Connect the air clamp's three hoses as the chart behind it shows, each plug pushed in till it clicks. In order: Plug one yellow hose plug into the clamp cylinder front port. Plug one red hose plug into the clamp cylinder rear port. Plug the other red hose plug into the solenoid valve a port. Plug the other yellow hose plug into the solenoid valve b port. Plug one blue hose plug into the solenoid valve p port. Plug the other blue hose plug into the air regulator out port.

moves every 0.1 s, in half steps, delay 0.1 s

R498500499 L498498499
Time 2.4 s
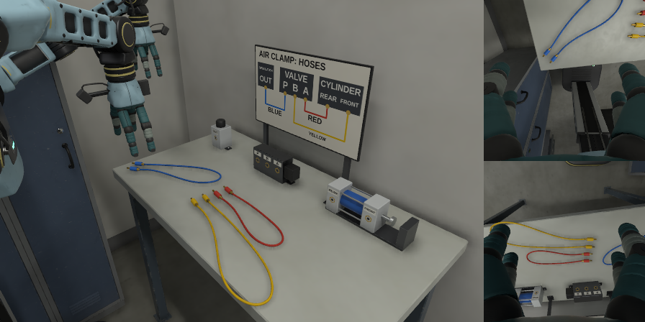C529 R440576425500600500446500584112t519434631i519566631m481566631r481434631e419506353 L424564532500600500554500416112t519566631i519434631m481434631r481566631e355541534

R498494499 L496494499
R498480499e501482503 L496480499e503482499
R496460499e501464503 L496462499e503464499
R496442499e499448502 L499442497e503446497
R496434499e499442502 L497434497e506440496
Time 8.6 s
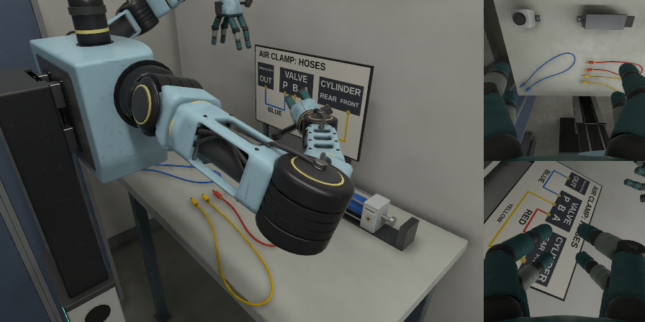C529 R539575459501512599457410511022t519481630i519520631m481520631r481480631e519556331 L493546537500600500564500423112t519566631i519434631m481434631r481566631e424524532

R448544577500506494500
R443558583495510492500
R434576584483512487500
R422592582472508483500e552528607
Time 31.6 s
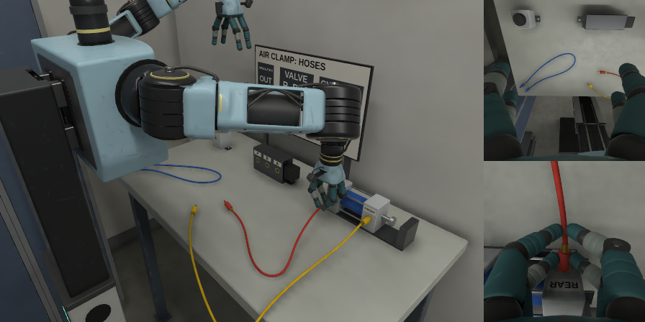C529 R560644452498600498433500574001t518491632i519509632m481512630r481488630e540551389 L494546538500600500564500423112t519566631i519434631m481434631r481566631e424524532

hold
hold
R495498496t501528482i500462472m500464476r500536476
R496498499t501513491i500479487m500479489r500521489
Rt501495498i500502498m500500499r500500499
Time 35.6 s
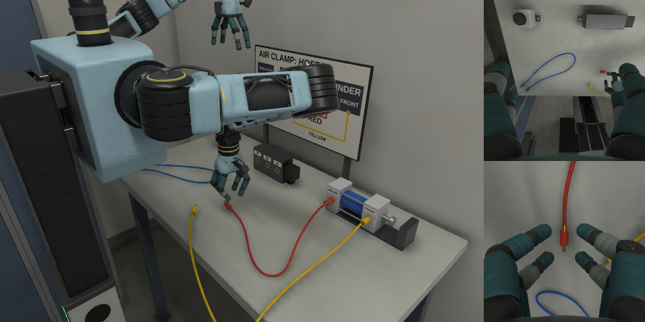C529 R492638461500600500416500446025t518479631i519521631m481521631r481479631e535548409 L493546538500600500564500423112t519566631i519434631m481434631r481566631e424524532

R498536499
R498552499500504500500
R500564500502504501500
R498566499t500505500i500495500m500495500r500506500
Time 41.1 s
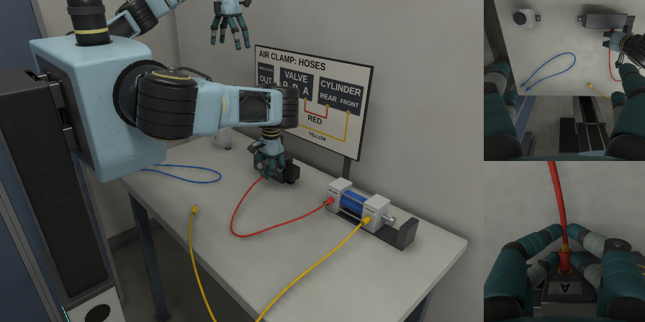C529 R523644496498600498436500577002t518491632i519509631m481513631r481488631e520561426 L493545537500600500564500423112t519566631i519434631m481434631r481566631e424524532

R503500499e502492501
R495500492
R493500491
R493500491
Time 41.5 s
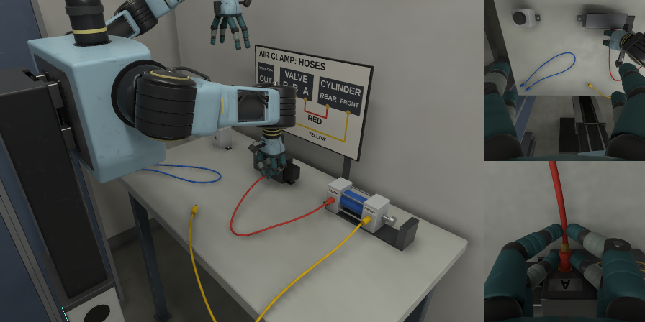C529 R523644497498600499436500577002t518491632i519509631m481513631r481489631e520561426 L493546537500600500564500423112t519566631i519434631m481434631r481566631e425524532

hold
hold
hold
hold
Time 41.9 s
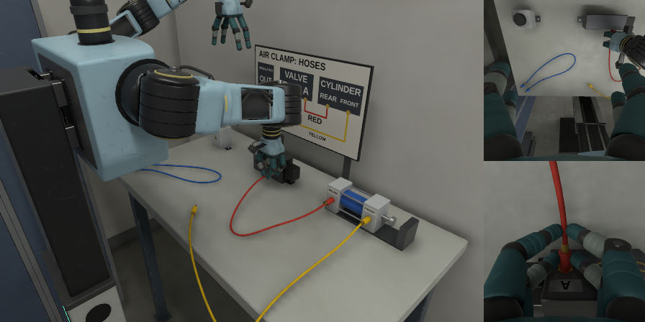C529 R523644496498600499436500577002t518491632i519509631m481513631r481489631e521560425 L493546538500600500564500423112t519566631i519434631m481434631r481566631e424524532

R498500495t501527483i500463473m500463475r500536475
R499498497t501512492i500479487m500478488r500521488
Rt501495498i500502498m500499498r500499498
Rt500488500i500511500m500507500r500491500
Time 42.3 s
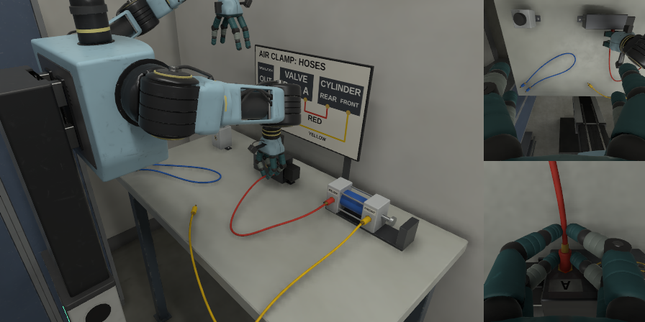C529 R523644497498600499436500577003t518490631i519509631m481514631r481488631e521560425 L493546538500600500564500423112t519566631i519434631m481434631r481566631e424524532

Rt500488500i500513500m500508500r500490500
Rm500508501r500491501
Rt500497500i500505500m500504500r500496500
Ri500501500m500501500r500500501
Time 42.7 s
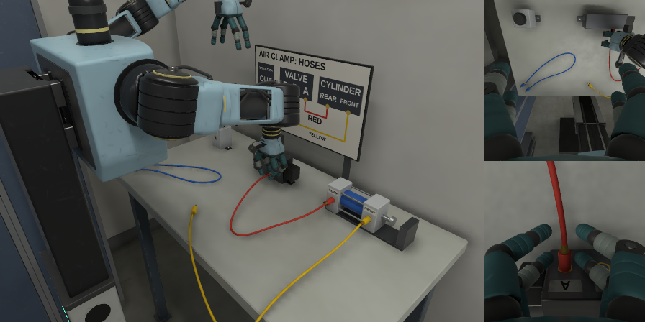C529 R523644496498600499436500577026t518479631i519521631m481521631r481478631e521560426 L493546538500600500564500423112t519566631i519434631m481434631r481566631e424524532

R498490495m500499500r500501500 L507500494500500496500t500488500i500512500m500512500r500488500
R494476493t500501500 L521504489496500488500e501498498
R494450476500496500500 L547516477492500476500t500489500i500511500m500511500r500489500
R496426447500490500500 L578530463484500462500t500489499i500510499m500510499r500490499
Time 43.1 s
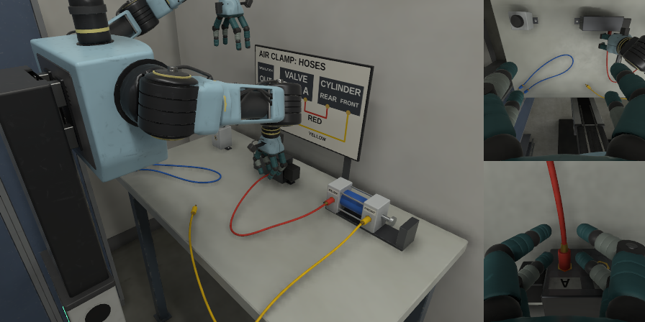C529 R523642496498600499436500577026t518479631i519521631m481521631r481479631e522560425 L495546537503600499564497423096t519555631i519444631m481444631r481556632e424524532

R503420407500484500500e575440415 L588550441475500459500t500489500i500511500m500511500r500489500
R514432371500480500500e580442383 L580570417464502465500t500489500i500511500m500511500r500489500
R522454346500476500500e573452363 L566584392454500474500t500488500i500512500m500512500r500488500
R526472335499474502500e559466349 L560586375445498477500t500488500i500512500m500512500r500488500
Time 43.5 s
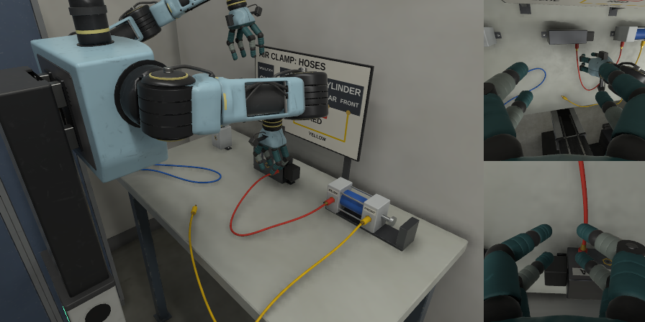C529 R524631482499600500430500571025t518480631i519521631m481521631r481479631e532551413 L509555528522596485561474425072t519543631i519455631m481455631r481545631e425529533

R527480331499474502500e542474347 L563576361435492474500t500488500i500512500m500512500r500488500
R527486331497474501500e527474342 L570560353427486468500t500488500i500512500m500512500r500488500
R529486331497474501500 L574538348416478467500t500488500i500512500m500512500r500488500
R529486331498474499500 L574518344406472467500t500495500i500512500m500512500r500488500
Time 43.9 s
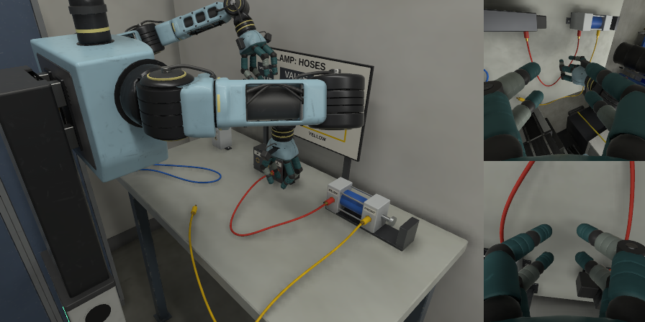C529 R528628456499600501420499561025t518480631i519521631m481521631r481479631e541546388 L520566506537582455558442442044t519528631i519468631m481468631r481532631e426542534

R528486333498474499500 L567498350396464470500t500495500i500506500m500506500r500494500
R528486335498476499500 L559482364390458476500t500497500i500506500m500506500r500494500
R523490355497478501500 L550470390386454485500t500492498i500510497m500510497r500490497
R516492389497484501500 L540464417383452492500t500499499i500502499m500502499r500498499
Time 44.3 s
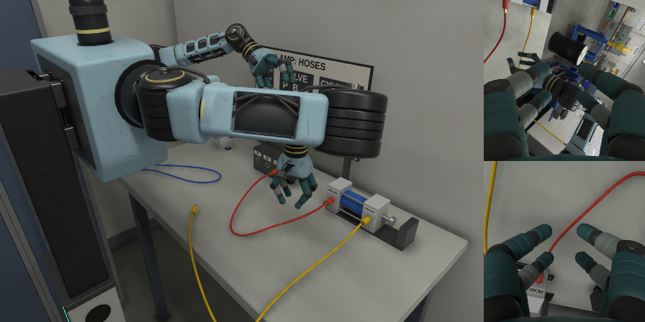C529 R534625429500600501413499549025t518480631i519521631m481521631r481479631e538543360 L532566482558542430553415494028t519522631i519478631m481478631r481522631e426559531

R509494431497490501500 L532466444384452501500t500500501
R504498465498494499500 L523476468383452510500t500502501i500498501m500498501r500502501
R500498487 L515494489386452519500i500499501m500499501r500501501
L505520504388454531500
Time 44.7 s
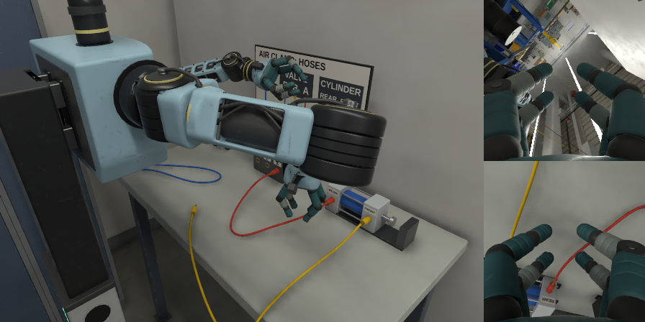C529 R535625418499600501410499543025t518480631i519521631m481521631r481479631e532544346 L538560472576499435547433557025t519521631i519480631m481480631r481520631e424575526

R496498499498500499500 L495548509393458541500
R496498499 L485578507397464551500
L480600501401464559500
L480610497404462562500e497490507
